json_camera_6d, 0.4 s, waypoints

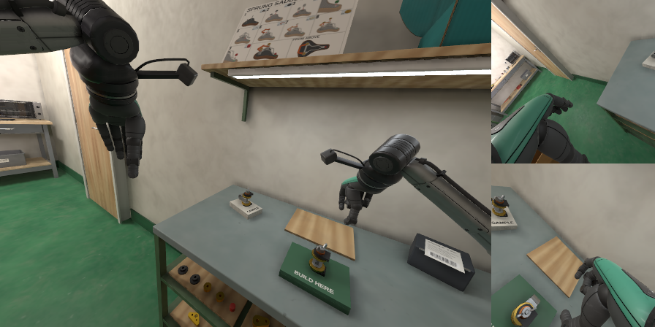R 270 142 451, -10 96 28, 34 -23 91, 39, tips 15 9 115, 15 84 116, 7 43 74, -10 40 66, -21 39 59. L -229 -3 336, -10 96 27, 51 29 -81, 96, tips 15 12 123, 21 -106 124, 4 -106 125, -13 -107 122, -28 -104 102. Base. Camera 1278, 10 -96 -27
{"right": {"position": [0.270, 0.142, 0.451], "rotation": [-0.935, -0.185, 0.303, 0.341, -0.231, 0.911], "gripper": 0.039, "thumb": [0.015, 0.009, 0.115], "index": [0.015, 0.084, 0.116], "middle": [0.007, 0.043, 0.074], "ring": [-0.010, 0.040, 0.066], "little": [-0.021, 0.039, 0.059]}, "left": {"position": [-0.229, -0.003, 0.336], "rotation": [0.853, -0.057, 0.519, 0.512, 0.287, -0.809], "gripper": 0.096, "thumb": [0.015, 0.012, 0.123], "index": [0.021, -0.106, 0.124], "middle": [0.004, -0.106, 0.125], "ring": [-0.013, -0.107, 0.122], "little": [-0.028, -0.104, 0.102]}, "base": [0.000, 0.000, 0.000]}

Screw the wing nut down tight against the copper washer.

{"done": true}
